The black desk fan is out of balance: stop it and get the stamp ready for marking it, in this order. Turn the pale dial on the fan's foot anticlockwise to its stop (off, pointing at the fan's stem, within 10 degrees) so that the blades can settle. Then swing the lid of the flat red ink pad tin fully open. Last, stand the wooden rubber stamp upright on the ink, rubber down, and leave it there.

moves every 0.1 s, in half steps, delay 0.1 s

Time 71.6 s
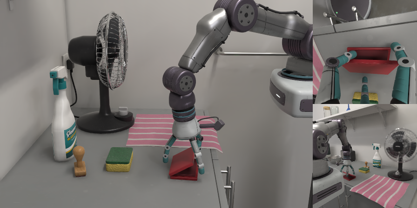C518 R524613490513599507434514426095t500473623i556532624m439535622e553516506

R483478506491502516500
R480478507492500514500
R478482506493500512500
R477486508495500509500
R480490507497500505500
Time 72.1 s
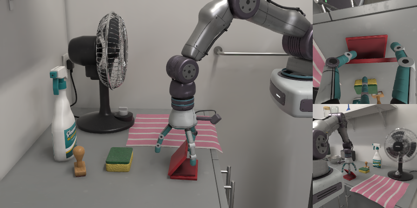C518 R517608491501600501433501426094t500473623i556532624m439535622e554511509

hold
hold
hold
R492500502498494503500t500497500i491495500m513492502
R481498501497490505500
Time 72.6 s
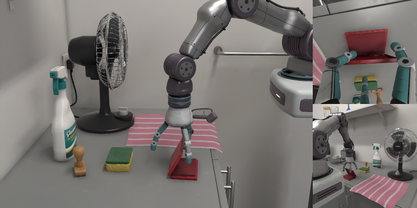C518 R515608491499600500435499424087t500472623i551530624m445532623e554511510

R478494502496492507500i491495500m512493501
R482492504496498507500i492495499m510494500
R483492506496500507500i491495500m509495500
R483494506496500507500i491495500m510494500
R483498506496500507500i490494500m510494500
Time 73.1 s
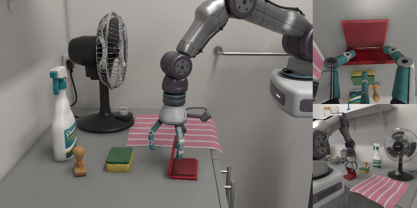C518 R510606492493600497437494423069t500470623i540523624m459524623e553511511

R483504506497500505500i490494500m510494500
R475512507i490494500m510494500
R468516507499500502500t500501500i499499500m501499500
R468522507499500502500t500508498i491495498m509495498
R473524507498500503500t500500499i496498500m505497500
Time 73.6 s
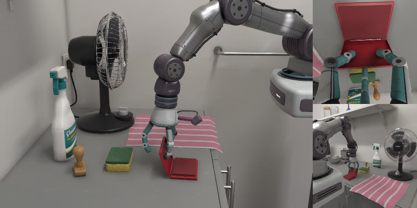C518 R503610493491600496437491423051t500472623i529517623m470518623e550517512

R475520507t500498500i496498500
R478514506498500503500
R478504506
R478494506
R485476505498500503500
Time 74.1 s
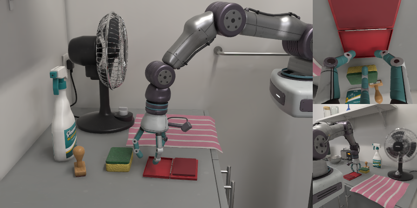C518 R496613494489599496437490423046t500470623i526515623m474515624e547524514

R498460503498500508500
R503444502496500511500
R503438502495500513500
R502458504
R502484504
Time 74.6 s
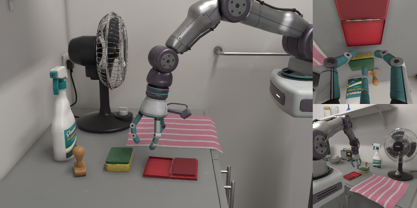C518 R496601494481598493438482423046t500470623i526515623m474515624e551512515

hold
hold
R495498501495510504500
R487496502491522508500
R480494503486536513500
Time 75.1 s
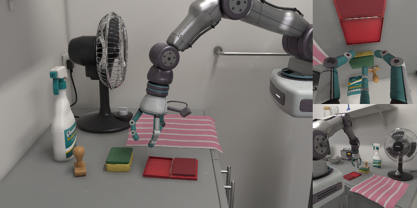C518 R494601494478597492433478429046t500470623i526515623m474515624e551512515

R476492502482544515500
R471492502477548517500
R469494503474548517500
R469494503472548516500
R470494504471548515500
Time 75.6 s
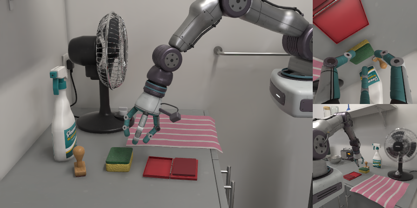C518 R486599494459590486416457468046t500470623i526515623m474515624e551511517

R470492504469546514500
R470492504469544514500
R469494503466544515500
R469494503464544514500
R469494503462542515500
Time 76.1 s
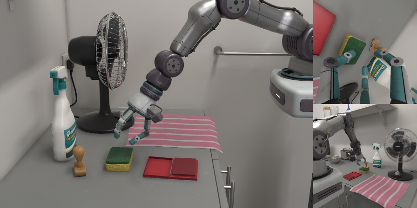C518 R477597494442579481419444517046t500470623i526515623m474515624e550512518

R469494503460540514500
R469494503458538513500
R467494502458536513500
R462500499458534513500
R454506497459530511500
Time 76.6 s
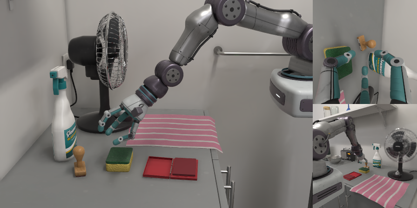C518 R467596493426563477439451562046t500470623i526515623m474515624e547518518

R455516495471520507500
R460520493485510503500
R477514496495504501500
hold
R502498504
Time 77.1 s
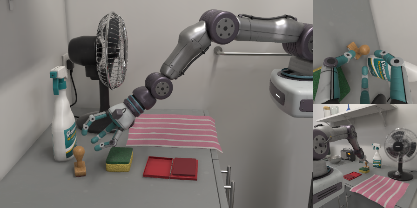C518 R459600491422558476447459574046t500470623i526515623m474515624e545528518

hold
hold
hold
R481514496
R463530488
R457534487
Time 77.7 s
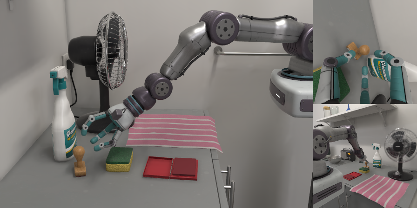C518 R456602491422558476447459574046t500470623i526515623m474515624e544536517

R464526491499500502500
R481514496
hold
hold
hold
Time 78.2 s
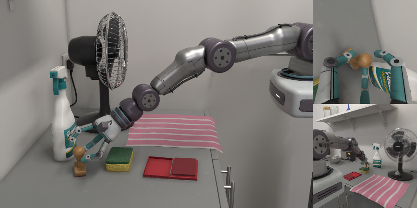C518 R450607488422557476447459574046t500470623i526515623m474515624e544548517

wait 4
R502496504
hold
hold
hold
Rt500504500i496497500m505497500
hold
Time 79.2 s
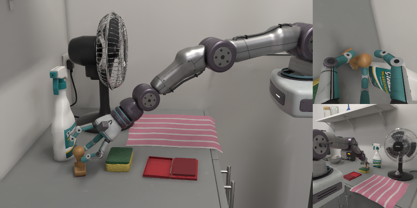C518 R450606488422557476447459574042t500472623i524514623m476514624e544547517

Rt500505500i495497500m505497500
Rt500504500i495497500m505497500
Rt500504500i495497500m505497500
Rt500504500i495497500m505497500
Rt500504501i495497500m505497500
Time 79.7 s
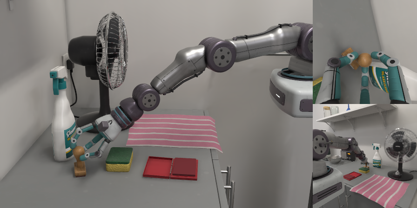C518 R450606488422557476447459574029t500478623i518510623m482510624e544547517

Rt500501500i499499499m502499499
Rt500506497i491495495m510495495
Rt500513494i483490491m517490490
Rt500517492i478488487m522487486
Rm521488487
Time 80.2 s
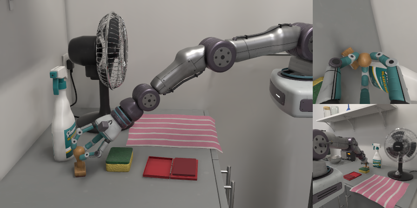C518 R450607488422557476447459574025t500479623i516509623m484509623e544547517

Ri480488488
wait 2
R518474505
R535450506500498500500
R562438508
R585444509500496500500
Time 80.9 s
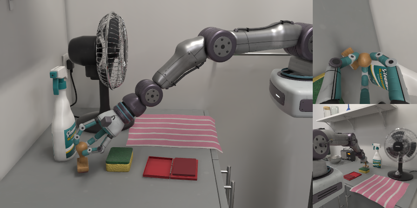C518 R454600489422557475447459574025t500479623i516509622m484509623e545531517

R602462507500494500500
R610482505500494500500
R611494503500492500500
R611498503501492498500
R613498504501492498500
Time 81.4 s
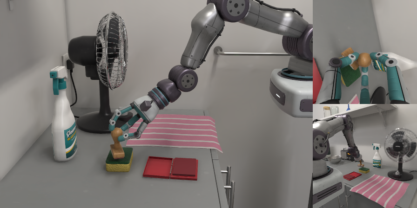C518 R481594489423557471443459571025t500479623i516509622m484509623e552510516

R613498504500492500500
R613496504500490500500
R611498503500490500500
R606508503500488500500
R595520503500490500500
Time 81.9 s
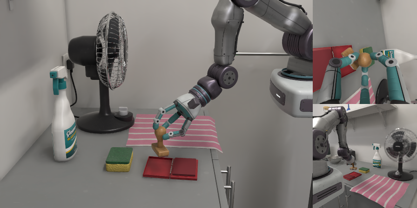C518 R510593490426557465437459566025t500479623i516509622m484509623e557504512

R563534503501492498500
R531542502
R511530501
hold
hold
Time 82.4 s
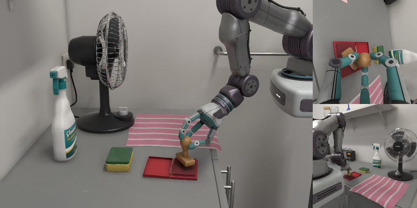C518 R521601490428558462434459563025t500479623i516509622m484509623e555511508

Rt500517492i481488489m520488488
Ri481488489m519488488
Ri481488489m519488488
Ri481487488m520488488
R498500503i481487488m519487488
Ri481487488m519487488
Ri481487489m519487488
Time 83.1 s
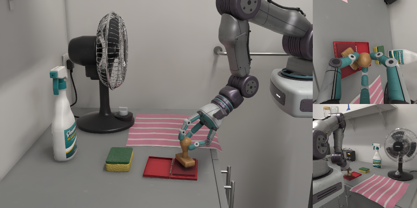C518 R521601490428558462434459563025t500480623i516509623m484509623e555511508

Ri481487489m519487488
Ri481487489m519487488
R501500503i481487488m519487488
R501502503i481487488m519487488
R501504503i481487488m519487488
R501506503i481487488m519487488
R501506503i481487488m519487488
R501506503i481487489m519487489
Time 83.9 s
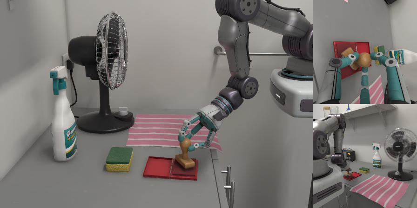C518 R521602490428558462434459563025t500480623i516509623m484509623e554513507

R501504503i481487489m519487489
R501504503i481487489m519487489
R501504503i481487488m519487488
R501506503i481487488m519487488
R501498503500500500500i481487488m519487488
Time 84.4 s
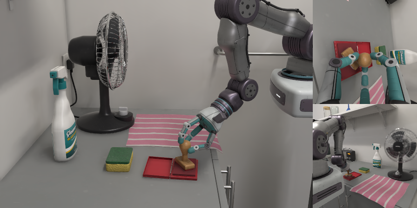C518 R521603490428557462434459563025t500480622i516509623m484509623e554514507

Ri481487488m519487488
Ri481487488m519487488
Ri481487488m519487488
Ri481487488m519487488
Ri481487488m519487488
Rt500509496i490493495m510493495
Rt500501500i499500500m501500500
Rt500498500i502501500m498501500
Rt500496500i503502500m497502500
Rt500489500i510506500m489506500
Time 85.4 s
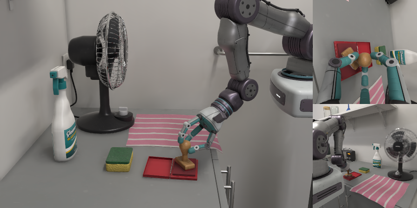C518 R521603489428558462434459563030t500477623i518511623m482510623e554514507

Rt500485500i513507500m486508499
Rt500491500i510506500m489506500
Ri505503500m495503500
hold
hold
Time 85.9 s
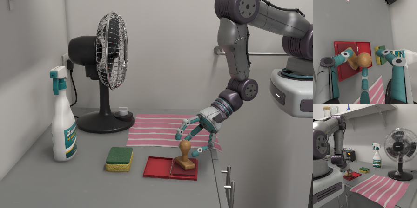C518 R521603489428558462434459563056t500465623i530517623m470517623e554514507

R504496505502500497500
R513490510505500491500
R522478515509500484500
R529466519513500477500
R532448521515500469500
R530426520516500468500
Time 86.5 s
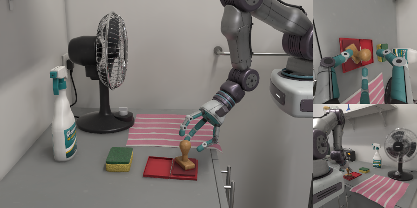C518 R527597492438572467428465559056t500465623i530517623m470517623e561498511

R523418516516500472500
R517424514514500476500
R508446509510500483500
R504474505
R501494503
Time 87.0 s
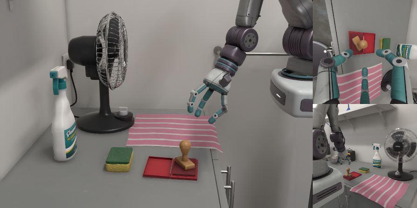C518 R531582495452584475422473556056t500465623i530517623m470517623e578481520

hold
hold
hold
hold
hold
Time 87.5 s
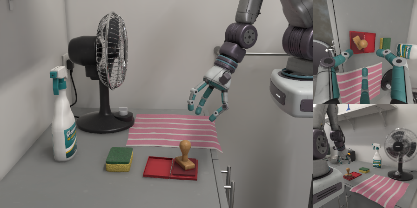C518 R531582495453584475422473556056t500465623i530517623m470517623e578481520

hold
hold
hold
hold
hold
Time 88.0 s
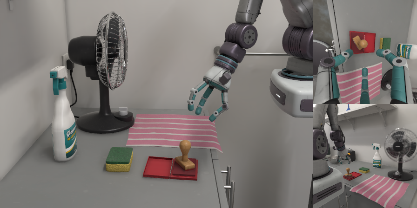C518 R531582495452584475422473556056t500465623i530517623m470517623e578481520

done
